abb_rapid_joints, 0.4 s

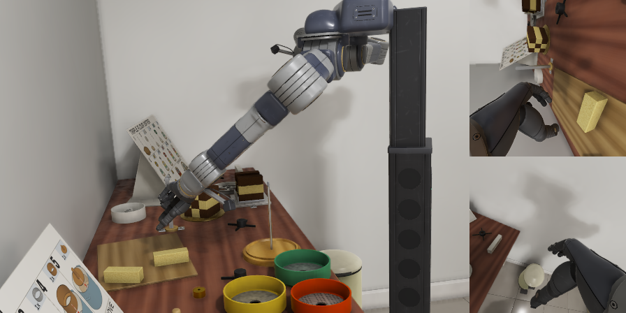R joints 97 93 -72 133 67 -106 104, 319 -404 347, 12 5 -99, 29 -96 -2, 96, tips 15 -12 123, 21 106 124, 4 106 125, -13 107 122, -28 104 102. L joints 88 80 -129 88 -5 15 11, 473 401 104, 67 26 -70, -32 95 4, 46, tips 15 -16 124, 24 -77 125, 7 -77 125, -10 -40 66, -21 -39 59. Torso joints 669. Base. Camera -161 1474 515, 36 -91 -20, -93 -35 -7
T_ROB_R: MoveAbsJ [97.2,92.6,-71.7,132.7,67.0,-105.6,103.9], vmax, fine, tool0;
T_ROB_R: g_MoveTo 96.0;
T_ROB_R: Set_thumb [14.9,-12.1,123.1];
T_ROB_R: Set_index [21.1,105.6,124.2];
T_ROB_R: Set_middle [3.9,106.3,125.3];
T_ROB_R: Set_ring [-12.6,106.7,121.6];
T_ROB_R: Set_little [-28.2,104.4,102.2];
T_ROB_L: MoveAbsJ [87.7,80.2,-129.1,87.8,-4.9,15.5,10.9], vmax, fine, tool0;
T_ROB_L: g_MoveTo 45.9;
T_ROB_L: Set_thumb [15.2,-16.2,124.3];
T_ROB_L: Set_index [24.0,-77.1,125.4];
T_ROB_L: Set_middle [6.6,-77.1,125.4];
T_ROB_L: Set_ring [-9.8,-40.0,65.9];
T_ROB_L: Set_little [-21.2,-39.4,59.2];
Set_torso [669.1];
Set_base [0.0,0.0,0.0];

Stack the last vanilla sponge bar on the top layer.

T_ROB_R: Set_thumb [14.9,-12.0,123.1];
T_ROB_L: MoveAbsJ [85.8,76.2,-127.1,61.4,-6.0,42.8,7.5], vmax, fine, tool0;
T_ROB_L: g_MoveTo 46.0;
T_ROB_L: Set_thumb [15.4,-16.0,124.3];
T_ROB_L: Set_index [23.9,-77.2,125.4];
T_ROB_L: Set_ring [-9.8,-39.9,65.9];
T_ROB_L: Set_little [-20.9,-39.3,59.1];
Set_base [-0.1,0.1,0.0];
